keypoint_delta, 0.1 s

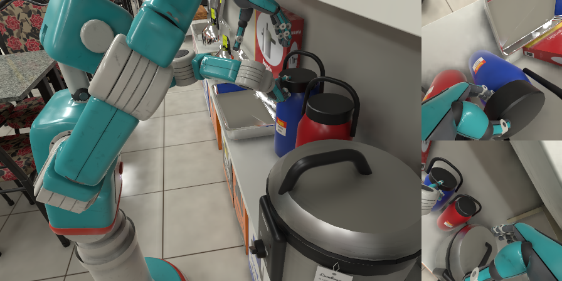R 69 141 460, 0 100 0, 99 0 13, 63, tips 10 -8 81, 14 69 82, 3 70 83, -8 70 80, -19 69 68. L 183 335 700, 82 -2 57, -2 -100 -1, 25, tips 9 -10 82, 15 -45 83, 4 -45 83, -6 -27 38, -14 -26 34. Camera 599, -5 58 81, 100 8 0

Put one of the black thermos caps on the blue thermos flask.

R500500500 L500502500499515501499486501t501484497i499508498m500508497r500501501l500500500
